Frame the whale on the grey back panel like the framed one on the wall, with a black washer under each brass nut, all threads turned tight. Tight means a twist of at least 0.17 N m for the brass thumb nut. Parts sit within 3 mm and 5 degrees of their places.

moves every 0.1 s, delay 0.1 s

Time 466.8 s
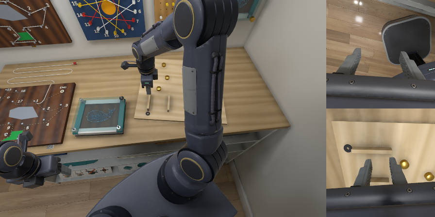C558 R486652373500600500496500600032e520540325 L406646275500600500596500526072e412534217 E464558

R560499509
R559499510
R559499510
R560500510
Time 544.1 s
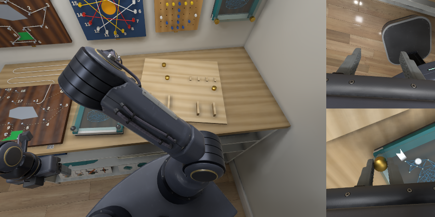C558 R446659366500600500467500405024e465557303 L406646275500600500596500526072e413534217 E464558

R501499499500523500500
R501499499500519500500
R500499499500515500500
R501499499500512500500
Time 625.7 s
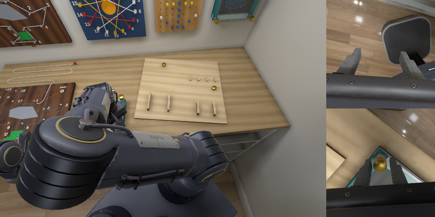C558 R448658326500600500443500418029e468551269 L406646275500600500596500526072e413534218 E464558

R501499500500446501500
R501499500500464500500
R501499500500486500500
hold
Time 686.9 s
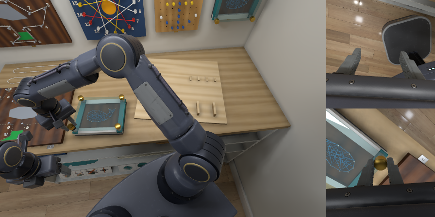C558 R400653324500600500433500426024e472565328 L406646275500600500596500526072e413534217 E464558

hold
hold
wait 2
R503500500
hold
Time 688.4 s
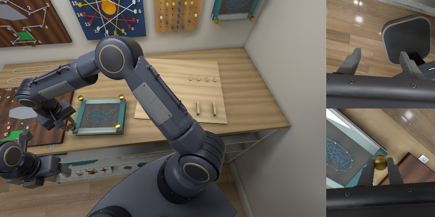C558 R399655325500600500433500426024e471566329 L406646275500600500596500526072e413534217 E464558

R501504500
R501505499
R501504500
R501502500
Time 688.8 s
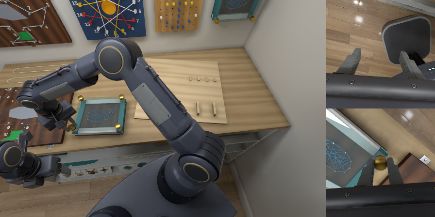C558 R399657325500600500433500426024e471567329 L406646275500600500596500526072e413534217 E464558

R501499500
hold
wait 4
R501499500500522500500
R501499500500545500500
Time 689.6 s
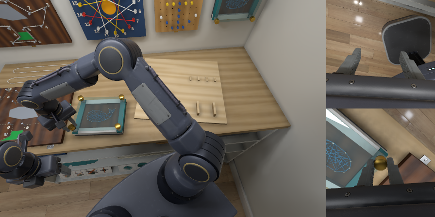C558 R399657325500600500432500427024e471567328 L406646275500600500596500526072e413534217 E464558

R501499500500557500500
R501500500500556500500
R501500500500556500500
R501500500500556500500
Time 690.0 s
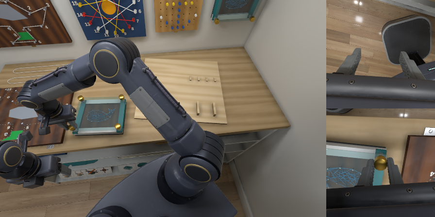C558 R399657325500600500400500496024e469563323 L406646275500600500596500526072e413534217 E464558

R501500500500557499500
R501500500500556499500
R501500500500557500500
R501500500500557500500
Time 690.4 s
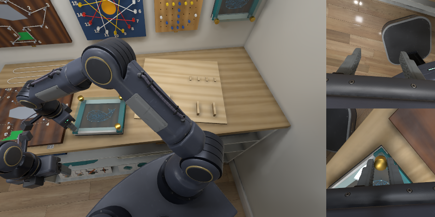C558 R399657325500600500428500569024e467561317 L406646275500600500596500526072e413534217 E464558

R500500500500557500500
R500500500500557500500
R500500500500556500500
R501500500500556500500
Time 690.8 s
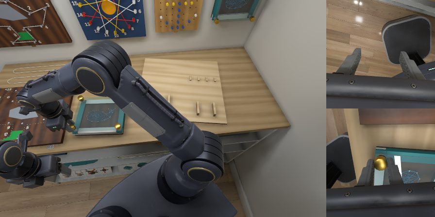C558 R399657325500600500500500600024e465559311 L406646275500600500596500526072e413534217 E464558

R501500500500557500500
R501501500500557500500
R501501500500556500500
R501501500500557500500
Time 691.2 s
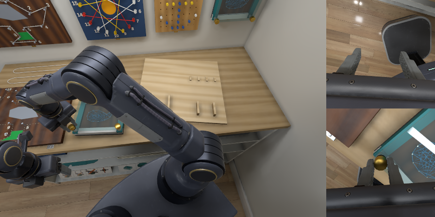C558 R399657325500600500573500569024e463559304 L406646275500600500596500526072e413534217 E464558

R501501500500556500500
R501501500500556500500e491504479
R501501500500557500500
R501501500500557500500
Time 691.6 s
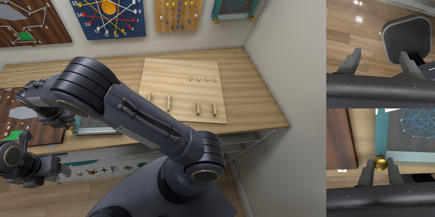C558 R399657325500600500600500495024e460559295 L406646275500600500596500526072e413534217 E464558

R501501500500556500500
R501501500500556499500
R502501500500556499500
R502501500500554500500
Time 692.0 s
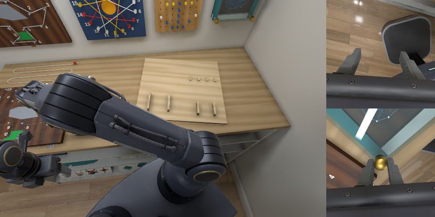C558 R399657325500600500566500425024e458561289 L406646275500600500596500526072e413534217 E464558

R502501500500534500500
hold
R502501500500502500500
hold
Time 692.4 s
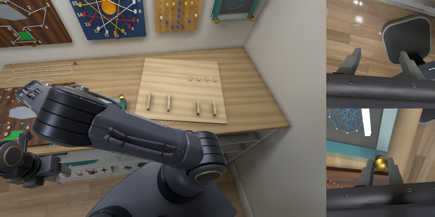C558 R399657325500600500531500405024e457562286 L406646275500600500596500526072e413534217 E464558

R501499500
hold
hold
hold
R501499500500500500500
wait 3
R501499500500500500510
R502500500500498500505
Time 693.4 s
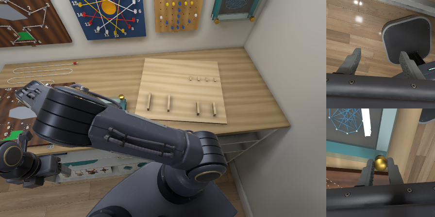C558 R399657325500600500530500405024e457562286 L406646275500600500596500526072e413534217 E464558

R502501500500492500500
R502501500500474500500
R501500500500456500500
R501500499500446500500
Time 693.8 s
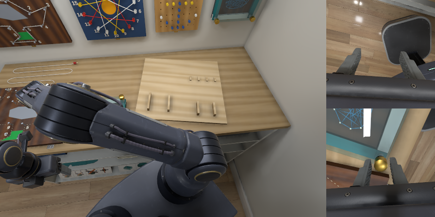C558 R399657325500600500561500421029e458561289 L406646275500600500596500526072e413534217 E464558

R501499499500445501500
R501499500500443501500
R502499500500444500500
R501499500500445500500
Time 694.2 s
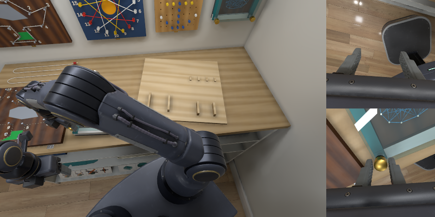C558 R399657325500600500599500488029e461559297 L406646275500600500596500526072e413534217 E464558

R501499500500445500500
R501499500500443501500
R501499500500444501500
R502499500500444500500
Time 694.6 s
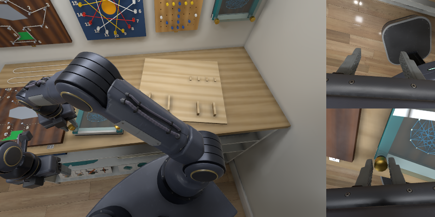C558 R399657325500600500578500563029e463559304 L406646275500600500596500526072e413534217 E464558

R502499499500444500500
R501499499500444500500
R501500500500445500500
R501500500500444501500
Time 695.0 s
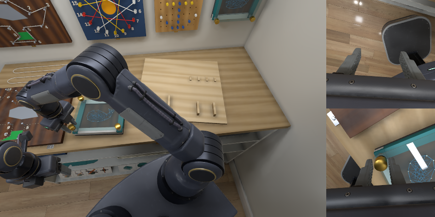C558 R399657325500600500509500600029e465560311 L406646275500600500596500526072e413534217 E464558

R502499500500444501500
R502499500501444500500e504503512
R501499500501444500500
R501500499500443500500
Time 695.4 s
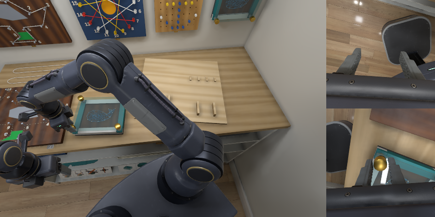C558 R399657325500600500436500576029e467561317 L406646275500600500596500526072e413534217 E464558

R501500500500443500500
R501499500500445500500
R501499500500445500500
R502499500500444501500
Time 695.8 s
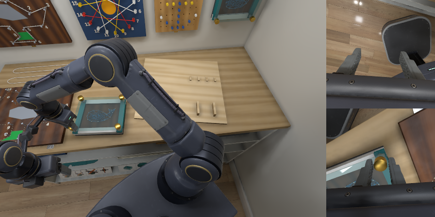C558 R399657325501600500400501506029e469564324 L406646275500600500596500526072e413534217 E464558

R502499500500445501500
R501499499500444500500
R501500499500447500500
R501500500500466500500
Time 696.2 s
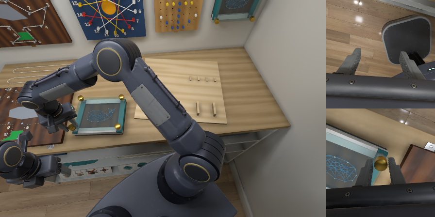C558 R399658325500600500425500434029e470567329 L406646275500600500596500526072e413534217 E464558

hold
hold
hold
R501499499500502501471
R501499499500507501500
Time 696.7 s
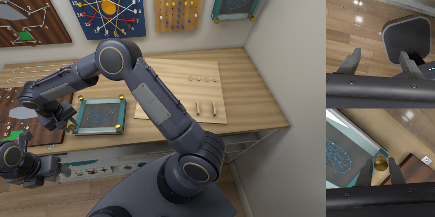C558 R399658325500600500433500426029e471568330 L406646275500600500596500526072e413534217 E464558

R501499500500525500500
R501499500500544499500
R501499500500553500500
R501499500500556500500
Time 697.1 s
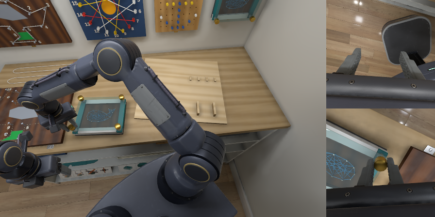C558 R399658325500600500408500461024e470566326 L406646275500600500596500526072e413534217 E464558

R501499500500556500500
R501499500500557500500
R501499500500556500500
R501499500500557500500
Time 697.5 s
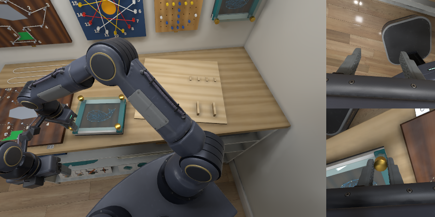C558 R399658325500600500408500539024e468562321 L406646275500600500596500526072e413534217 E464558

R501499500500555500500
R501499500500555500500
R501500500500556500500
R501500500500557500500
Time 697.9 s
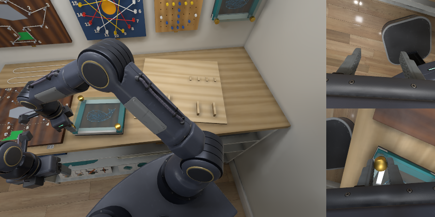C558 R399658325500600500463500593024e466560314 L406646275500600500596500526072e413534217 E464558

R501500500499556500500
R501500500499556500500e493498481
R501500500500555500500
R501500500500556499500
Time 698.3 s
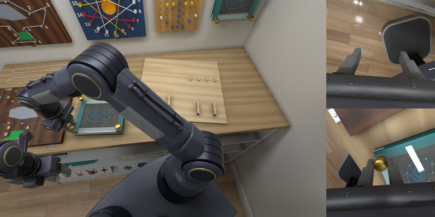C558 R399658325500600500541500591024e464559307 L406646275500600500596500526072e413534217 E464558

R501500500500556500500
R501500500500556500500
R501500500500556500500
R501500500500556500500
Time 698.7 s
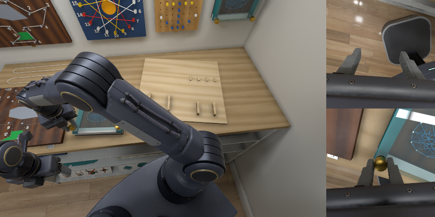C558 R399658325500600500594500534024e461559300 L406646275500600500596500526072e413534217 E464558

R501500500500556500500
R501500500500557500500
R501500500500557499500
R501500500500557499500
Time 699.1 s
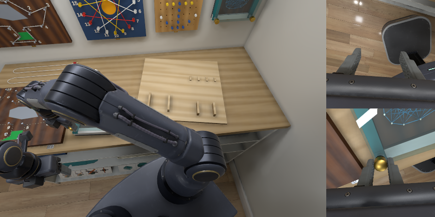C558 R399658325500600500590500456024e459560293 L406646275500600500596500526072e413534217 E464558

R501500500500556500500
R501500500500552500500
R501500500500533500500
R501500500500514500500
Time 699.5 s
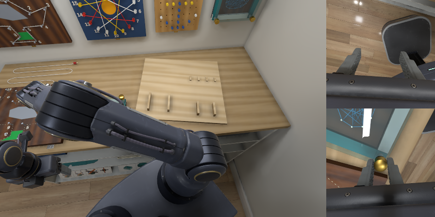C558 R399658325500600500536500407024e457562287 L406646275500600500596500526072e413534217 E464558

hold
hold
R501500500500497500510
R501500500500492500505
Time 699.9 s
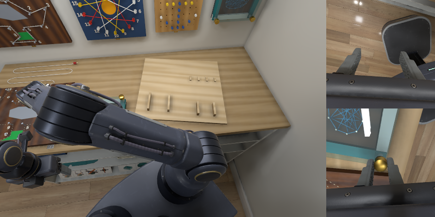C558 R399658325500600500531500405024e457562287 L406646275500600500596500526072e413534217 E464558

R501500500501475500500
R501500500501456500500
R502499500500445500500
R502499499499444500500e506496515
